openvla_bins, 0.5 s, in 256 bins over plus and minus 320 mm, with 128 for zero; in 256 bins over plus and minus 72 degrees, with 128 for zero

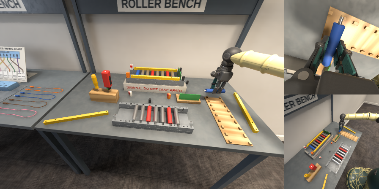R 493 -31 773, 0 80 60, -7 60 -80, 25. Base. Camera 543, 0 -80 -61

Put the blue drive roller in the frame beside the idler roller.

76 128 111 129 99 106 0 128 128 128
